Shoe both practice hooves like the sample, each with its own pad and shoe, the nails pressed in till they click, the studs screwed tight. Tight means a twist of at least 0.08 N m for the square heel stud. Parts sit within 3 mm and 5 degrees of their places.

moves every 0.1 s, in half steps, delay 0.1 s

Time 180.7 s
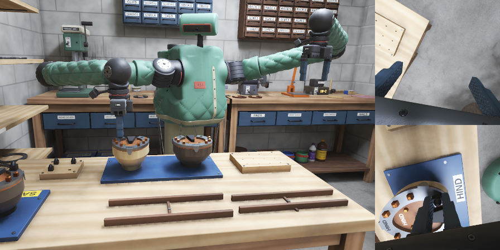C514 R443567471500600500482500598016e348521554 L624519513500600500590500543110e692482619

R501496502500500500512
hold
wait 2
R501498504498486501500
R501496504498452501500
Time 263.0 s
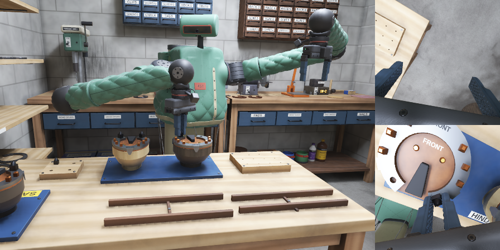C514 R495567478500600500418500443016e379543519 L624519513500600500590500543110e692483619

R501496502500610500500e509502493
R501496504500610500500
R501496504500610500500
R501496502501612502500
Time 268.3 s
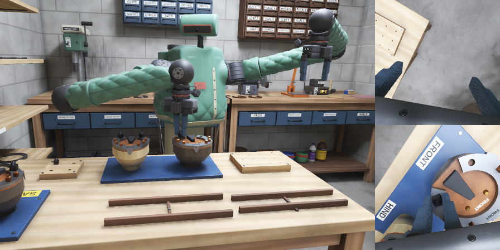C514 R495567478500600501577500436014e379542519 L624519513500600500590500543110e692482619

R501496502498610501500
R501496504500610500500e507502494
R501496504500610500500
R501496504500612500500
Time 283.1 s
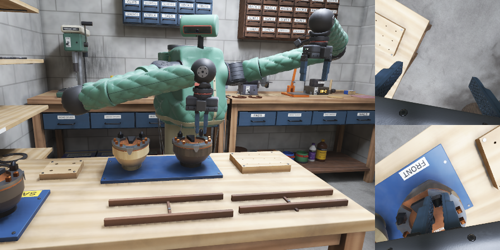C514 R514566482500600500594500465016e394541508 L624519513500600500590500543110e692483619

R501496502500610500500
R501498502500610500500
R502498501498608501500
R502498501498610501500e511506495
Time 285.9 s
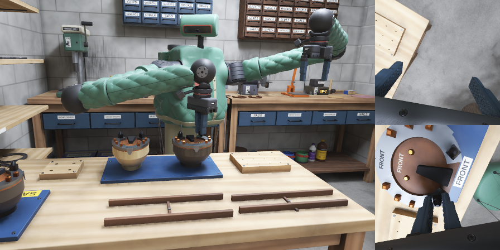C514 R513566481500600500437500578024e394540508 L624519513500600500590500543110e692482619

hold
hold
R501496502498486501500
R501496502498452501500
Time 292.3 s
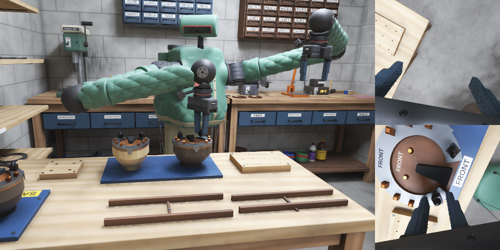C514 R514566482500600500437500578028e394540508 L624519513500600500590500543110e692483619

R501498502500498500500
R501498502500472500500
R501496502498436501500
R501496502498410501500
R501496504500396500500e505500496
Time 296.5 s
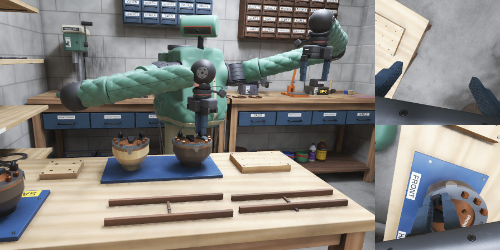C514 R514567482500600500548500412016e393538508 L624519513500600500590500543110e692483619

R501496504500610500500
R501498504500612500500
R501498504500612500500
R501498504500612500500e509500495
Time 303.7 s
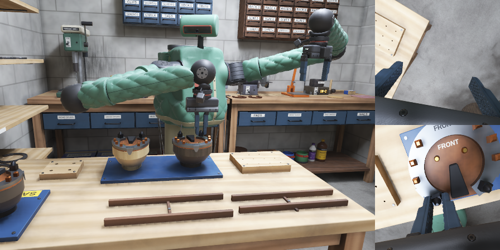C514 R513567482500600500400500510016e393540508 L624519514500600500590500543110e692483619

R501498502500610500500e509502495
R501498502501596502500
R501496502501576502500
R501496504500546500500
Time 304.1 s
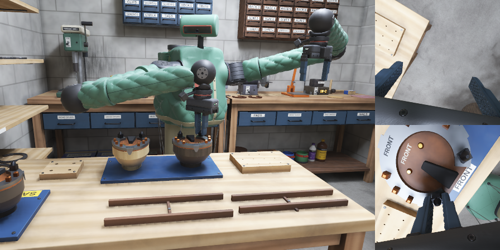C514 R514567482500600501431500573016e394540508 L624519513500600500590500543110e692483619

hold
hold
R501496504500500500512
hold
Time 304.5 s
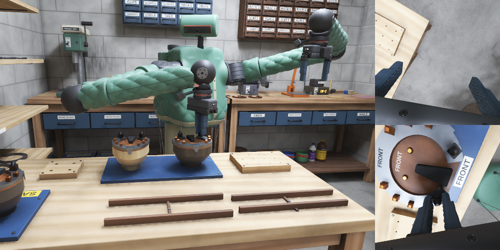C514 R514567482500600500437500578016e393540508 L624519513500600500590500543110e692483619

hold
R501498502
R501498502498498501500
R501498502498470501500
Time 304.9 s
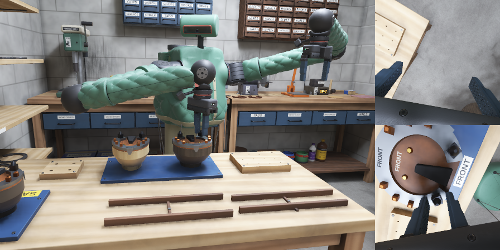C514 R514567482500600500437500577028e393540508 L624519513500600500590500543110e692483619

R501496502500434500500
R501496502500410500500
R501496502500396500500
R501496504498394501500e507500496
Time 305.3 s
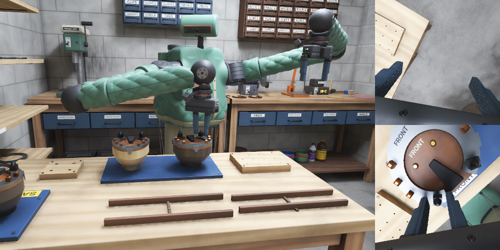C514 R514567481500600500404500527028e393540508 L624519513500600500590500543110e692483619

R501496504498392501500
R501496502500392500500
R501498502500390500500
R501496502500390500500e505500496
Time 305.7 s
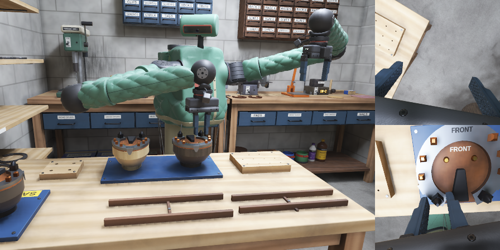C514 R514567482500600500414500448028e393540508 L624519513500600500590500543110e692482619

R501496504500392500500
R501496504500392500500
R501498504500390500500
R501496502500390500500
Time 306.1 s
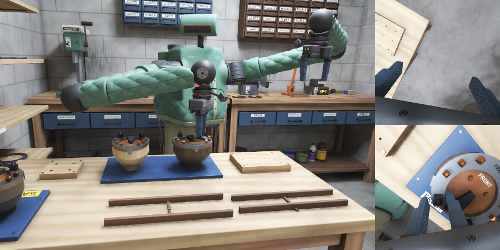C514 R514567482500600500479500402028e393539508 L624519513500600500590500543110e692482619

R501496502500392500500e507496494
R501496502500394500500
R501496502500392500500
R501496504500390500500
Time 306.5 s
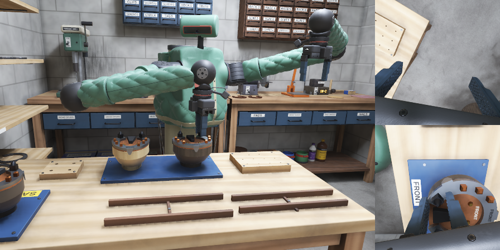C514 R514567482500600500557500417028e393538508 L624519513500600500590500543110e692483619

R501496504500392500500
R501496502500390500500
R501498502500392500500e507500496
R501498504500392500500
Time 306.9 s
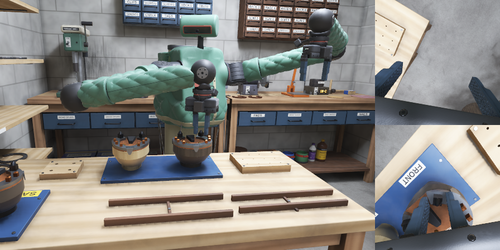C514 R513567482500600500599500484028e393538508 L624519513500600500590500543110e692483619

R501496504500392500500
R501496502500404500500
R501496502500424500500
R501496504500448500500
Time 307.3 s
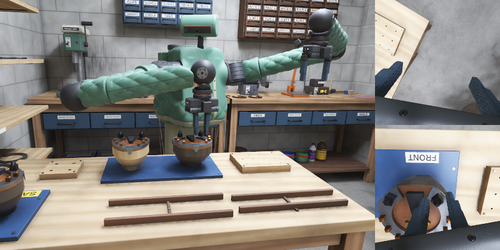C514 R513567482500600500589500546028e393538508 L624519513500600500590500543110e692483619

R501498504500470500488
R501498502500486500500
hold
hold
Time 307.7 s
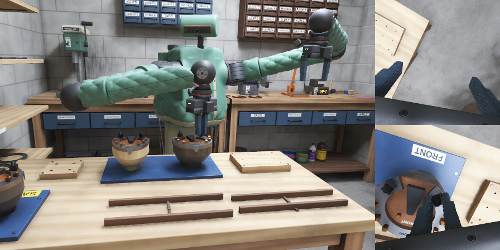C514 R513567482500600500578500563016e393538508 L624519513500600500590500543110e692483619

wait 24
R501496504500502500500
R501496504500530500500
R501496504500566500500e509502495
R501496504501592502497
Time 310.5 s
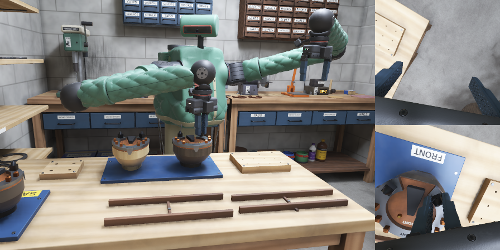C514 R513567482500600500587500550016e393538508 L624519513500600500590500543110e692483619

R501496504501604502509
R501496502500610500500
R501498502498610501500e505502496
R501498502498614501500
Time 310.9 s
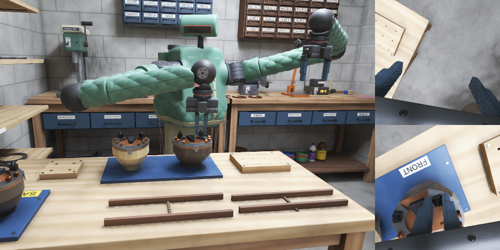C514 R514567482500600501597500474016e393538508 L624519513500600500590500543110e692483619

R501496502500610500500
R501496502500614500500
R501496502500610500500
R501496504500612500500e507504496
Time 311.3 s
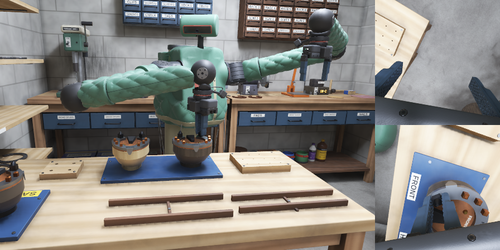C514 R514567482500600500546500411016e393539508 L624519513500600500590500543110e692482619

R501498504500614500500
R501498504498612501500
R501496504498610501500
R501496504500614500500e509504495
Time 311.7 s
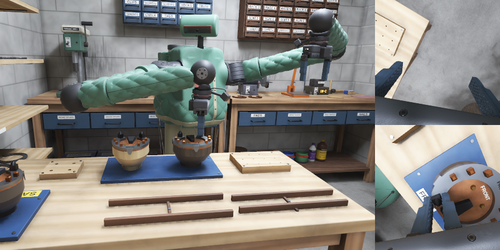C514 R514567482500600500465500406016e393539508 L624519513500600500590500543110e692483619

R501496504500612500500
R501496502500598500500
R501496502500576500484
R501496502500546500500
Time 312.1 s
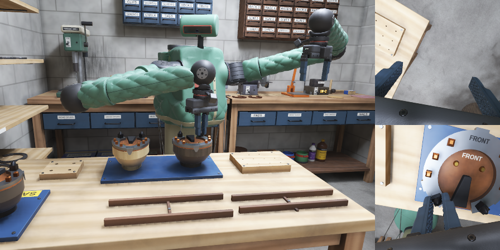C514 R513567482500600500410500457016e393540508 L624519513500600500590500543110e692483619

R501498502500518500500
hold
hold
R501498504500516500500
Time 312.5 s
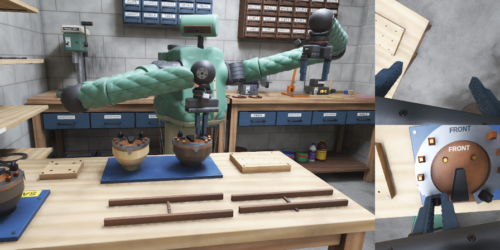C514 R513567482500600500405500470013e393540508 L624519514500600500590500543110e692483619

R501498504500536500500
R501498504500546500500
R501498502500548500500e509502495
R501498502500550500500
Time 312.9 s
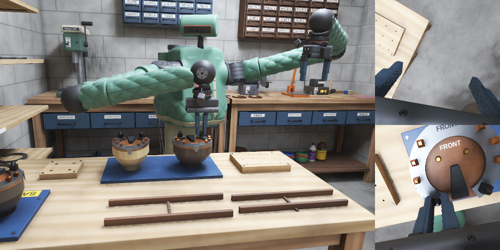C514 R514567482500600500400500496013e393540508 L624519513500600500590500543110e692482619

R501498502500548500500
R501496502500532500500
hold
hold
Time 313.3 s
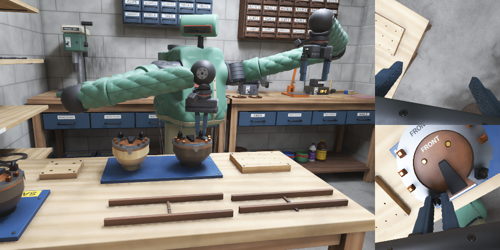C514 R514567482500600500403500523013e393540508 L624519513500600500590500543110e692482619

R501496504500500500517
hold
hold
hold
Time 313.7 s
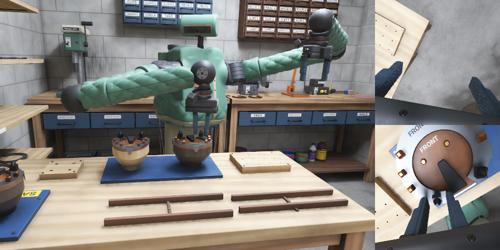C514 R514567482500600500403500523030e393540508 L624519513500600500590500543110e692482619

R501496502
R497478497500496500500
R491456490500488500500
R480458473498468501500
R468482455498450501540
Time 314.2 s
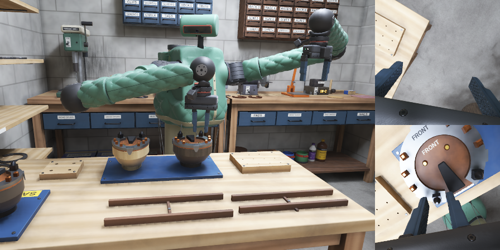C514 R512562480500600500401500517030e393538508 L624519513500600500590500543110e692482619

R468506455500450500540
R476520467500464500540
R487516483500480500540
R497504497500492500538
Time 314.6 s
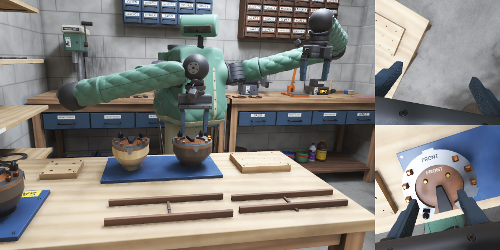C514 R506564471500600500401500485081e389538510 L624519513500600500590500543110e692482619

R503500503
R501506504
R501510502
R501512502
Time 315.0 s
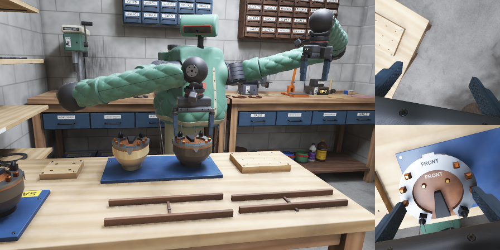C514 R506566471500600500401501484109e389539511 L624519514500600500590500543110e692482619

R501518502
R501524502
hold
hold
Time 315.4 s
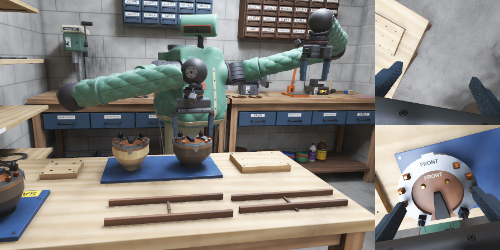C514 R506566471500600500401500484109e389539511 L624519514500600500590500543110e692483618

R501520502
hold
hold
R501506502
R501488502500500500490e507494494
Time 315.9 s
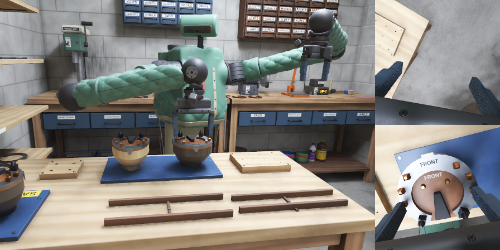C514 R506566471500600500401500484109e389539510 L624519514500600500590500543110e692483618

R502482493
R503480482
R506488477
R506498477
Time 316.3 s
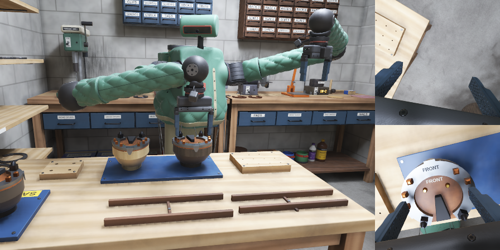C514 R506564467500600500401500484099e391537509 L624519513500600500590500543110e692483619

R504506484
R502510493
R501512502
R501512504
